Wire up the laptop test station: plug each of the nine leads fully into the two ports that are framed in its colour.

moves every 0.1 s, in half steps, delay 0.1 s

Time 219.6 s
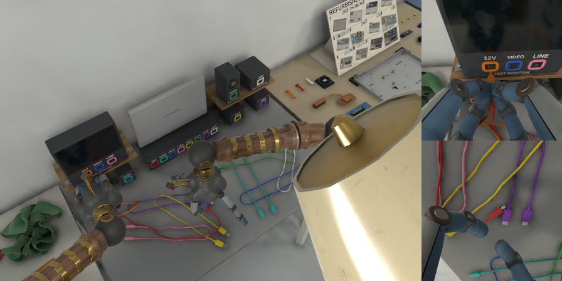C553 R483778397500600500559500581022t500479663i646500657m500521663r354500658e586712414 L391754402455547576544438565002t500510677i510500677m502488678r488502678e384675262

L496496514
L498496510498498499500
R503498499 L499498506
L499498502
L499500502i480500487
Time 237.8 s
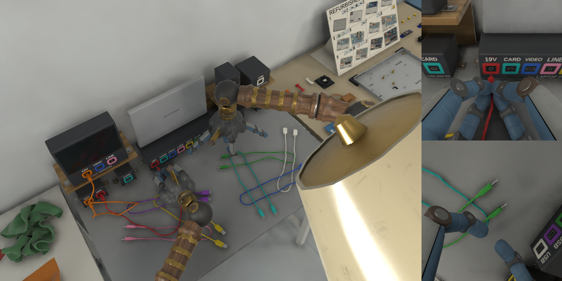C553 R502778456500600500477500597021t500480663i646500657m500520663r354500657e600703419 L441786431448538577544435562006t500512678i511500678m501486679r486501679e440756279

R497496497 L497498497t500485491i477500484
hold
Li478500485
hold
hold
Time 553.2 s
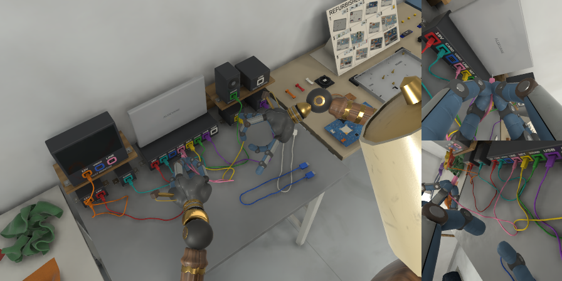C553 R519754439417552482555583489031t500474663i646500657m500525663r354500658e667723403 L464749417481522596460409513003t500510677i510500677m501488678r488501678e467766251

R559508496504534467500 L435498479484498545500
R557508495502534466500 L434498481485498544500
R555510494498536466500e517450512 L435500484483500543500i485500491r517499490
R554510496496536465500e505466513 L434500486482500545500
R554512498494536464500 L436502487480498544500
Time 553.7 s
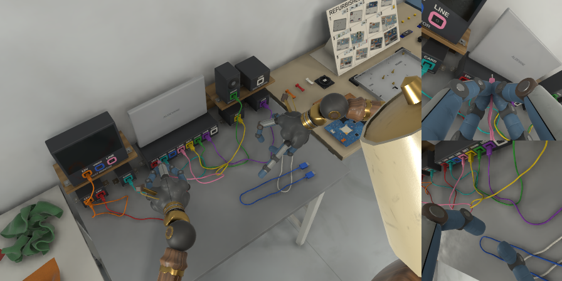C553 R536758440436576509571563468032t500474663i646500657m500525663r354500658e681702405 L445749412470527592501404529003t500510677i510500677m501488678r488501678e447754248

R552512497493536466500 L436502487480498544500m499517490e441450504
R550512496491536467500 L437502489479500546500t500491495e445450506
R549514498486538467500 L433504492478498543500e447448511
R547516497483538468500 L430508495478494538500e437434522
R543518497481538469500 L430510499481490533500r516499490e440434530
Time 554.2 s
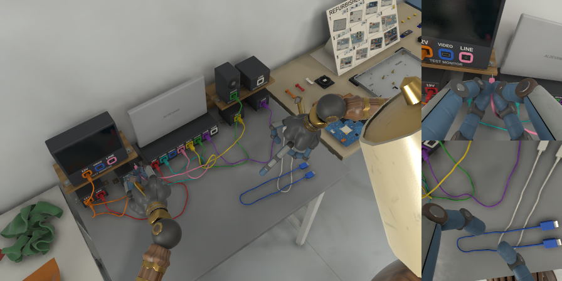C553 R553763440470594518568535435032t500474663i646500657m500525663r354500658e677693412 L424751409455530584541423549003t500510678i510499677m501488679r488501678e427736250

R541520497478538470500 L434512505485488524500i486501492m499516491r516499491e463456534
R542522499477538472500 L449516512492492512500t500492495r515499491
R543524497476536476500 L465516515498496505500i487500492
R544532496478532481500 L481508513m499515491
R541540497482524486500 L491500509i488500493r514498492
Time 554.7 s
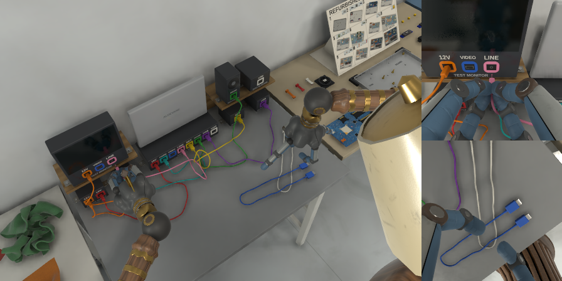C553 R564769440494600506548508412032t500474663i646500657m500525663r354500658e671691417 L411755412447530579547432557003t500510678i510500677m501488679r488502678e422730255

R530540496491512491500 L498498505
R517534497497504497500 Li487500492
R508520497 L499498497
hold
R499498497
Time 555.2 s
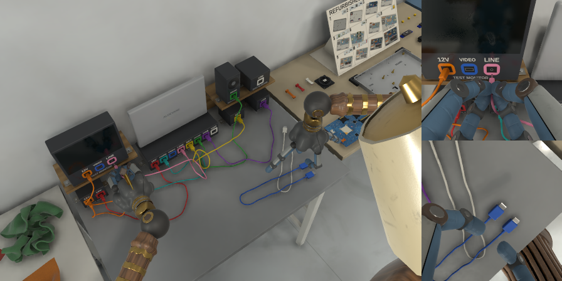C553 R570778439500600500540500408032t500474663i646500657m500525663r354500658e671695415 L410755414446529579547432557003t500510678i510500677m501487679r488501678e421730257

hold
hold
L497496503498502499500
L494496508496502498500
L491496509r515499491
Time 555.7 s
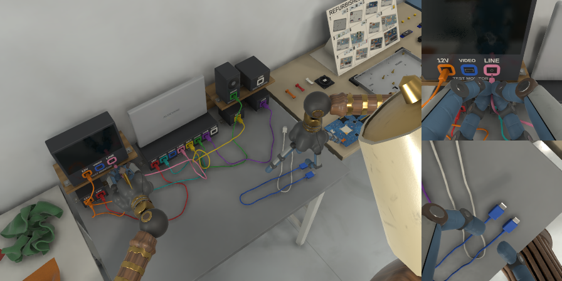C553 R570778439500600500540500408032t500474663i646500657m500525663r354500658e671695415 L410754415447531579547433557003t500510678i510500677m501487679r488501678e420728258

L495498506
L497498503
L497498501
L497500501
L497500501
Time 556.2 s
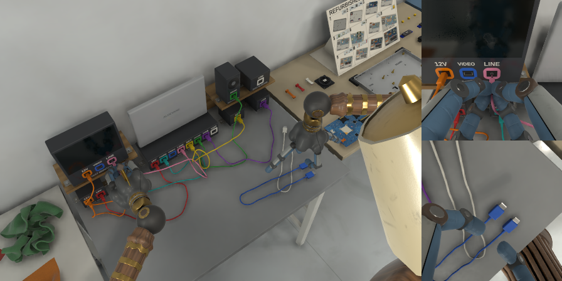C553 R570778439500600500540500408032t500474663i646500657m500525663r354500658e671695415 L409754416447531579547433558003t500510678i510500677m501488679r488502678e419727260

hold
L500500500
L500500500
L498498499
L497496501
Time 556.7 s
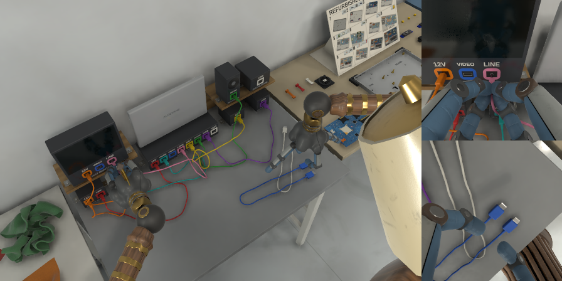C553 R570778439500600500540500408032t500474663i646500657m500525663r354500658e671695415 L408755417447531579547433558003t500510678i510500677m501488679r488502678e419728260

hold
hold
L498498499
hold
hold
L497498503
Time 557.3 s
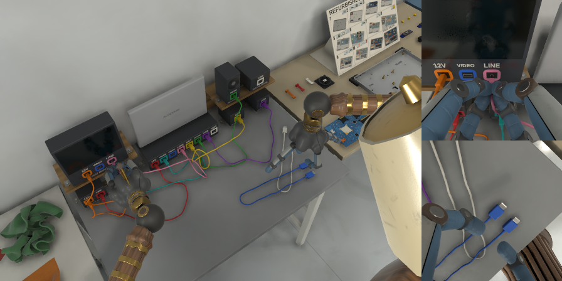C553 R570778439500600500540500408032t500474663i646500657m500525663r354500658e671695415 L408755417447531579547433558003t500510677i510500677m501488679r488502678e419727260

L495498506
L492498507m499516491
L491500509i486500492
L491500509t500491495
L489500510m499516490r516498491
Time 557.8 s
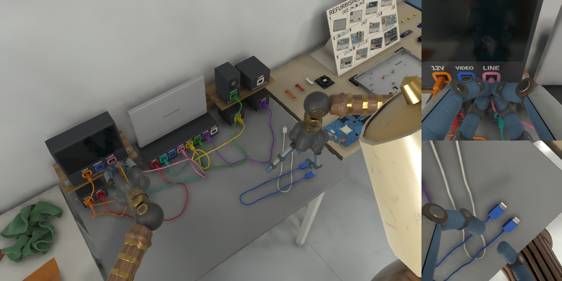C553 R570778439500600500540500408032t500474663i646500657m500525663r354500658e671695415 L407754419447531579547433558003t500510677i510500677m501488679r488502678e419727262

L488500512
L487500514
L489498515m499516491r515499491
L487498514
Lr516499491
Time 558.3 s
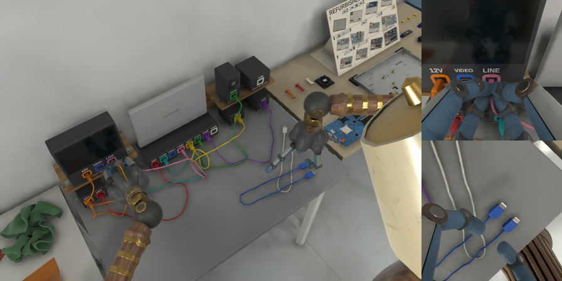C553 R570778439500600500540500408032t500474663i646500657m500525663r354500658e671695415 L406755420447532579546433558004t500510677i510499677m501487678r487501678e419726263

Li486501491m499517490
L494498504i485501491m499518490r517499490e505508504
L497498497
L500498496t500491494
L502498495
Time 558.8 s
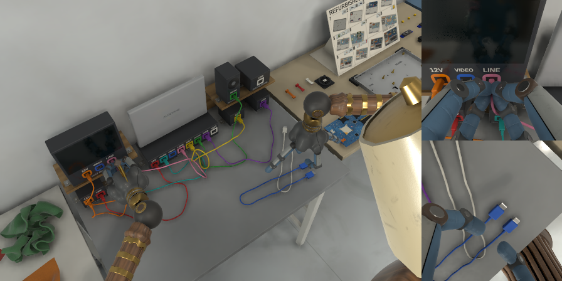C553 R570778439500600500540500408032t500474663i646500657m500525663r354500658e671695415 L406755420447532579547433558004t500510678i510499677m501487679r487501678e419727263

R502498496
hold
Lt500489494i483500490m499519488r519499489
Li483500489m499520487r519499488
R504502500
R525516509500498500500 L497496501492500494500t500495496i491501493m499512492r512499492
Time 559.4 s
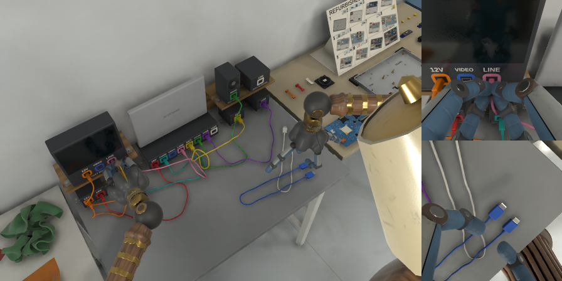C553 R570778439500600500540500408032t500474663i646500657m500525663r354500658e671695415 L406755420447531579547433558003t500510677i510499677m501487679r488501678e419727263

R543532517 L497496503483500490500t500507499i505501498m499498497r498499497
R549548518 L498494505478500486500t500515501i515500501m499488500r488498500e458422540
R541556516 L496494505474500484500t500514502i515500502m499487501r487498501e450396548
R525550509 L497494503474500484500i511500503m499488502r487498502e458400545
R508538501502498501500 L497494501476500485500m500495502r494500502e470410543
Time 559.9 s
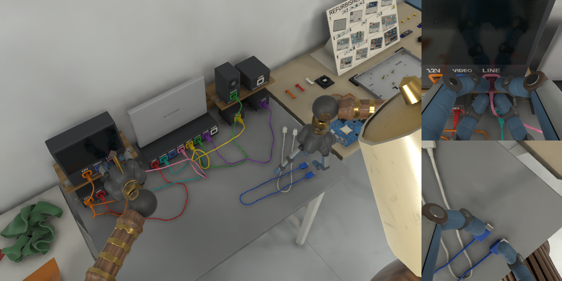C553 R580789444500600499541499409032t500474663i646500657m500525663r354500658e677698410 L406755421451548573540438567024t500523678i521500677m500479678r479500677e411711269

R502526496 L501492498483500488500m500499500r499500501e477422536
R497516497 L502488496490500493500e485442524
R490508493 L503484493495500496500m500501500e492468512
R484502491 L506480487e494480499
R480500487 L511474481e494484493
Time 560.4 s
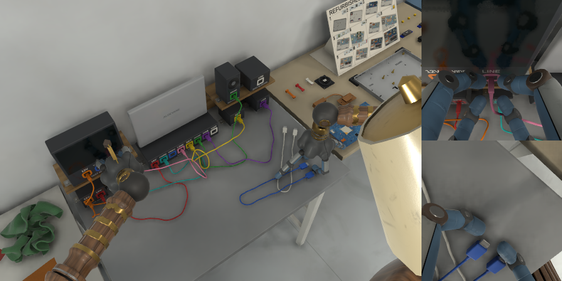C553 R580796444499600500542500409031t500474663i646500657m500525663r354500657e676701409 L406753421456561566535444575032t500526679i525500679m500474679r474500679e405694276

R478500486 L520468476502500496500e495488487
R477500488m500501501 L529460474509500489500e496502470
R479500488 L536454473518502480500t500497500i498500500m500503500r503500500e499520449
R486500492 L542456475525504469500t500498499i497500499m500504498r504500498
Rm499501501 L542456479529502465500t500494497i492500496m500509496r509500496
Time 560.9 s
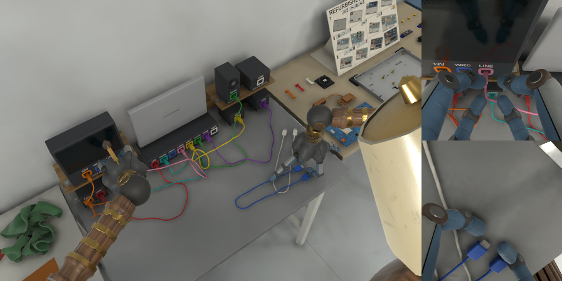C553 R575796441499600500542500409031t500474662i646500657m501525662r354500657e673703411 L413743415462560570530436571031t500525679i525500679m500475679r475500679e404693268

L544458485530504463500t500499500i499500500m500502500r501500500
R499500497 L547460488528504462500t500497500i496500499m500504499r504500499
Rt500500501 L547462488528504462500t500495498i493500497m500507497r507500497
Rr501500500 L548462491528506462500t500501501i501500501m500498501r498500501e530564457
Rm499501501 L545466494529506460500
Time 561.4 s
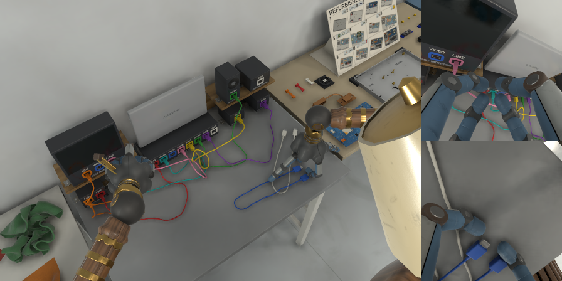C553 R574796441499600500542500409031t500474663i646500657m500525663r354500657e672703411 L426732412483548586505413550018t500519677i518500676m500482677r482500676e408707252

Rt500499501 L542470495527506460500r494500503
L535474496525508465500
Rm499502501 L529478498520508470500
L525482498514506478500
Rm500502501 L522486499510502487500
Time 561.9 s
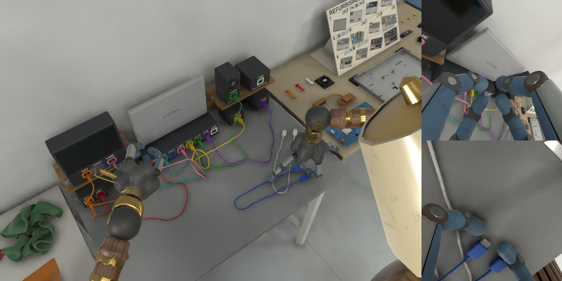C553 R574796441500600500542500409031t500475663i646500657m500525663r354500657e672703411 L438723411502529596475408529024t500522679i521500678m500478678r478500678e416721243

L514492498505502494500
L505496498
L501498498500500500500
hold
Rt500498501
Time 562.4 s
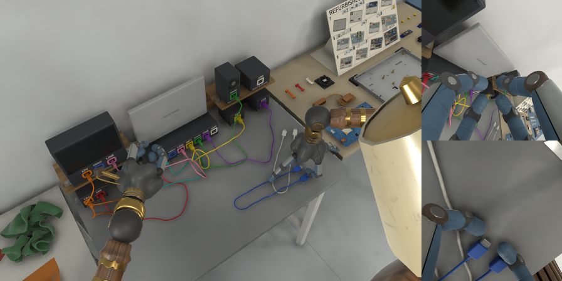C553 R574796441500600500542500409032t500475663i646500657m500526663r354500657e672703411 L441721411505525597470408525024t500522679i521500678m500478679r478500678e418724243

R499498497m500501501r500500501
R496482494
R487464490
R464452477t500501500m500499500
R444450464t500501499m500499499
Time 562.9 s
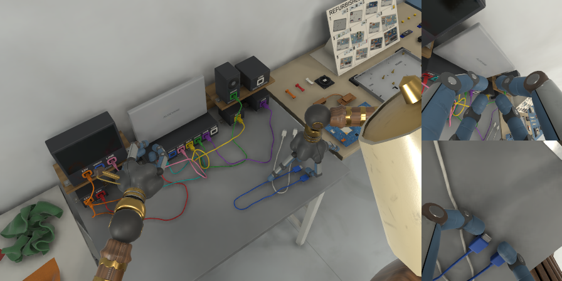C553 R572792440500600500542500409034t500473664i646500657m500527664r354500657e671701412 L441721411505525597470408525024t500522679i521500678m500478679r478500678e418724243

R425454453498500504500e450508528
R412462447496500509500
R410474442492500512500
R410482442493500516500
R417490450492500518500
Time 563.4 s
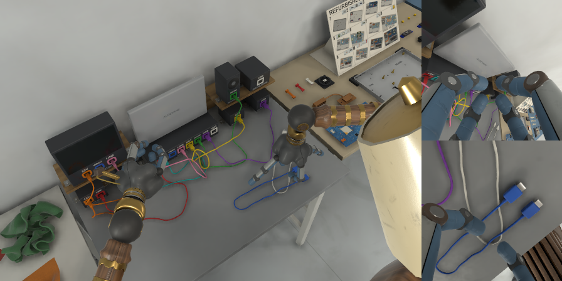C553 R551781427494600497542500409032t500474663i646500657m500526663r354500658e659703419 L441721411505525597470408525024t500522679i521500678m500478679r478500678e418724243

R432500456493500516500
R451508467494500513500
R468514479496500509500e484532491
R486524492
R497534497
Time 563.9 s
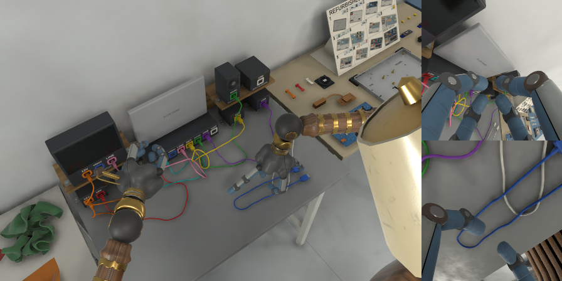C553 R534782416482598491541499409032t500474663i646500657m500526663r354500658e651711419 L441721411505525597470408525024t500522679i521500678m500478679r478500678e418724243

R502530496
R503522497
R502512501
R503508499
R508502488
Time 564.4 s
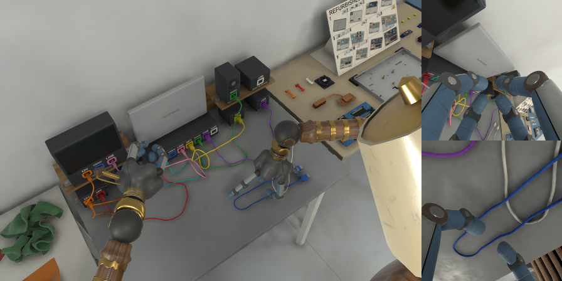C553 R533789416481598491541500409032t500474663i646500657m500526663r354500658e651715417 L441721411505525597470408525024t500522679i521500678m500478679r478500678e418724243

R513500480
R516498479
R517498477
R522498475 L501498498
R523498473
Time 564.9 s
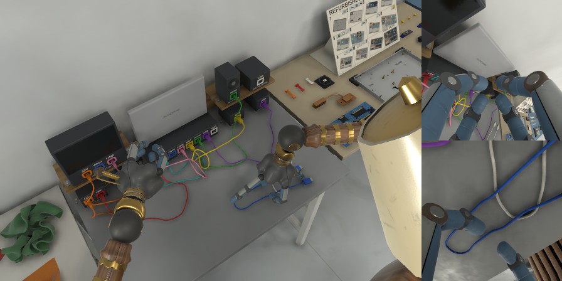C553 R537789412481598491541500409032t500474663i646500657m500526663r354500658e654716415 L441721411505525597470408525024t500522679i521500678m500478679r478500678e418724243

R514496484
R501490498
R495476506
R497462507
R506460511501500498500
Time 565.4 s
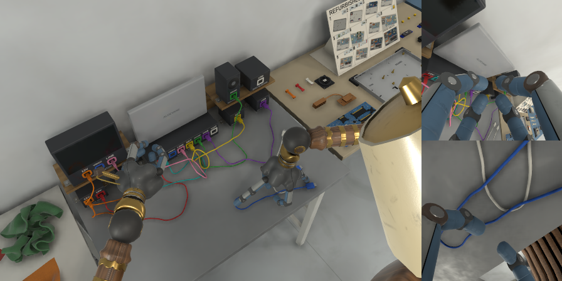C553 R539787409481598491541500409032t500474663i646500657m500526663r354500658e656715415 L441721411505525597470408525024t500522679i521500678m500478679r478500678e418724243

R517466516502500496500
R535472533503500493500e512474508
R551478552505500489500e516466507
R563484564507500485500e523458508
R570490569507500484500e521456507
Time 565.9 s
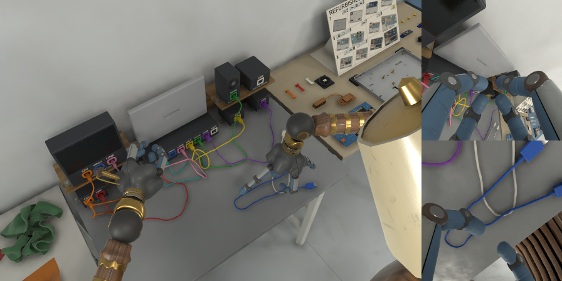C553 R546778417487599494541500409032t500474663i646500657m500526663r354500658e660707417 L441721411505525597470408525024t500522679i521500678m500478679r478500678e418724243

R565496564507500485500e517462506
R556500556506500487500e511470505
R541504540504500491500e507480503
R527506528502500495500e504490502
R514504513502500496500e497500501
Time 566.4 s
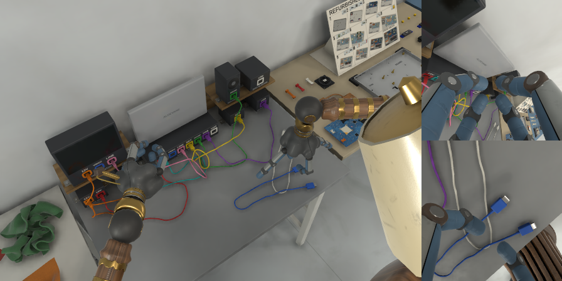C553 R562778434499600499541500409032t500474663i646500657m500526663r354500658e666697418 L441721411505525597470408525024t500522679i521500678m500478679r478500678e418724243

hold
hold
hold
R510518502
R519538506502502501500
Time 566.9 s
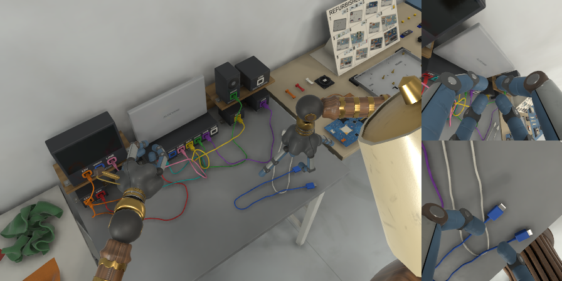C553 R564778436500600500541499409032t500474663i646500657m500526663r354500658e666697417 L441721411505525597470408525024t500522679i521500678m500478679r478500678e418724242

R517552506
R510556502
R504548500
R501536498
R500524496
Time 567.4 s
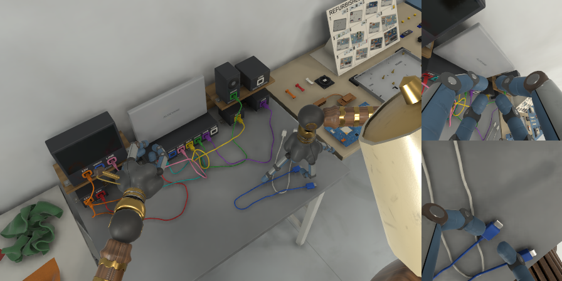C553 R567793438500600500541500409032t500474663i646500657m500526663r354500658e667704414 L441721411505525597470408525024t500522679i521500678m500478679r478500678e418724243

R501516498
hold
R501500498
Rt500502501m500498501
Rt500504501m500496501
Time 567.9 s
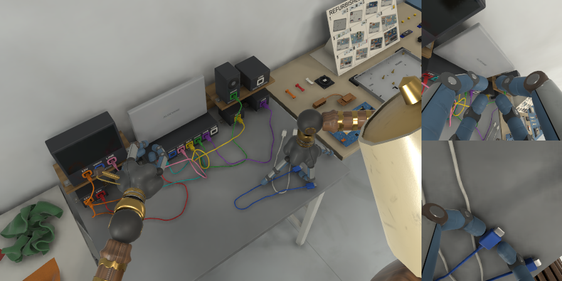C553 R567796438500600500541500409031t500474662i646500657m500525662r354500658e667705414 L441721411505525597470408525024t500522679i521500678m500478679r478500678e418724242

R501502498t500504500m500496500
Rt500505500m500495500
Rt500505500m500495500
hold
Rt500499500m501500500
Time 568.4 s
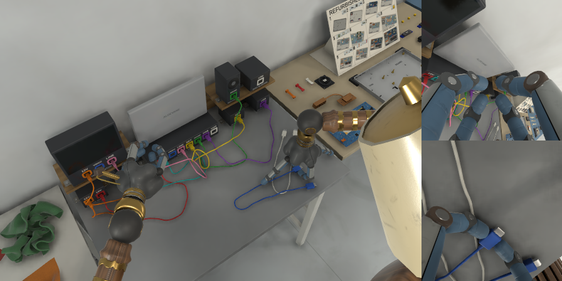C553 R567796438500600500541500409018t500481663i646500657m500519662r354500658e667705414 L441721411505525597470408525024t500522679i521500678m500478679r478500678e418724243

Rt500502499i498500502m500496498r501500501
Rt500505497i493500506m500493496r505500504
Rt500506497i493500506m500491495r509500508
Ri492500506
Ri492500506
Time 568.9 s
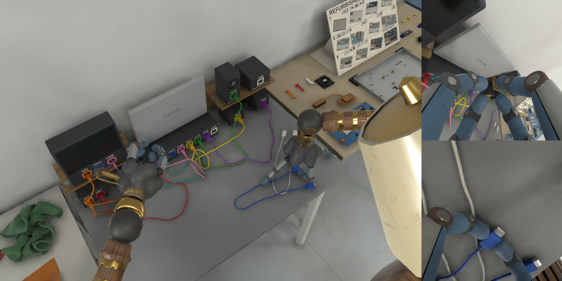C553 R567796438500600500541500409016t500482662i641500662m500518662r357500660e667705414 L441721411505525597470408525024t500522679i521500678m500478679r478500678e418724243

Ri492500506r508500506
Ri492500506r509500507
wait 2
R501502498i492500506
R501496498
R501488498
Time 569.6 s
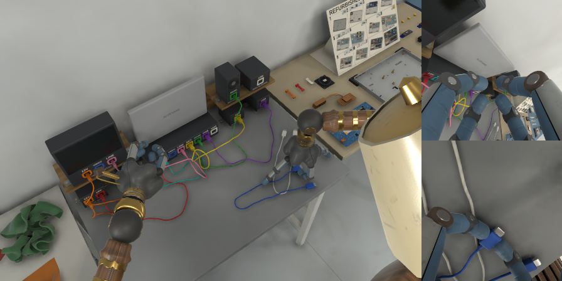C553 R567796438500600500541500409016t500482662i637500665m500518662r359500662e667705414 L441721411505525597470408525024t500522679i521500678m500478679r478500678e418724243

R501482498i492500505r508500506
R501478498i492500505r508500506
R501468498i493500504r508500505
R501460498i493500504
R501456498
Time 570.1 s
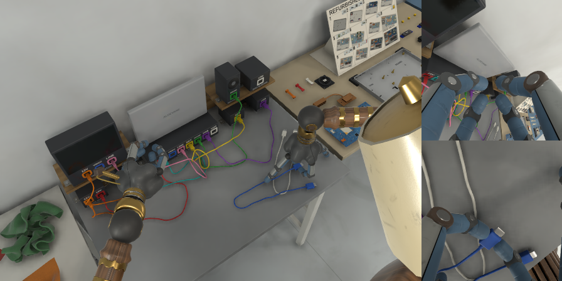C553 R567790438500600500541500409016t500482662i626500672m500518662r370500670e668702415 L441721411505525597470408525024t500522679i521500678m500478679r478500678e418724243

R501456498i496500502r504500502e499486506
R499464497i497500501r506500503
R501476498
R501488498i497500501r505500502
Ri496500501r505500502
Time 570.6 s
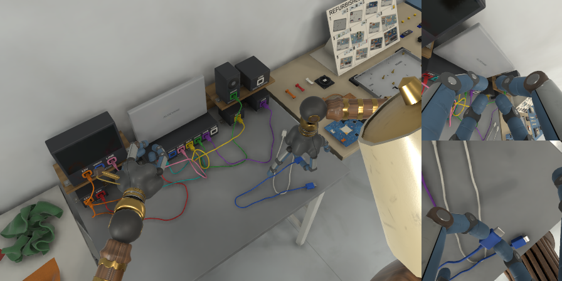C553 R567780438500600501541501409016t500482662i619500676m500518662r379500675e669697416 L441721411505525597470408525024t500522679i521500678m500478679r478500678e418724243

hold
Rr504500502
hold
hold
R498478499500498500500t500508494i502500499m500487491r498500499 L517504506502502496500
R493454501500494500500t500511492i502500500m500484488r498500499 L535512514502504490500e514526522
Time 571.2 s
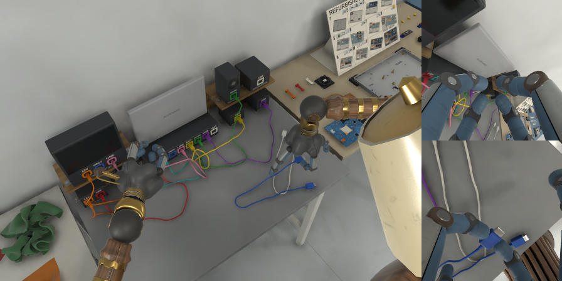C553 R567780437500600500541500409016t500482662i615500677m500518662r385500677e669698416 L441721411505525597470408525024t500522679i521500678m500478679r478500678e418724243

R485442504500480500500i501500500r499500499 L551518523504508482500e518532528
R478440505500468500500 L564522529506512476500
R468440508500458500500r501500500 L578528535507514475500
R464442508500452500500i499500500m500484488 L588530538508514473500
R459446508506452505500 L594530540508514473500e534544551
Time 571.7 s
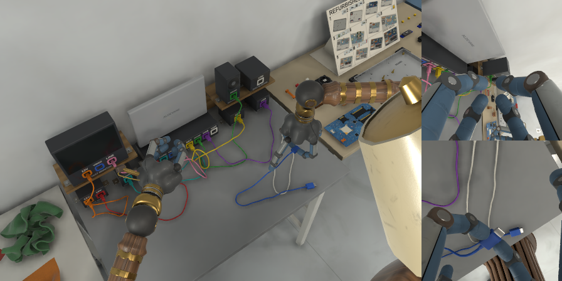C553 R561764439500600500565500424015t500483662i616500677m500517662r384500677e665687421 L459727420519518596454415525024t500522679i521500678m500478679r478500678e423732250

R459452508511454514500 L596530539508514473500
R464460508517460525500e524508487 L599528538507514475500
R471468507520468533500 L600528536507512475500
R473472506520470539500 L600526536507512475500
R472474505521470542500 L598524535507514475500
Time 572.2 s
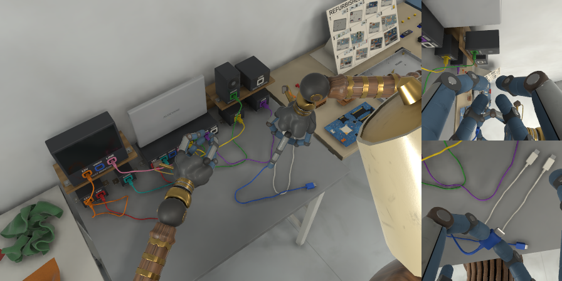C553 R549752442474596512587529459015t500483662i616500677m500517662r384500677e670686418 L489736433536503593436428527024t500522679i521500678m500478679r478500678e434744268

R472478505518472543500 L592520530505510480500
R469478506513472545500 L580516523504506486500
R469480506512472547500 L562508513
R470482508510472546500 L543500506
R470482508507472547500 L522498501500500500500
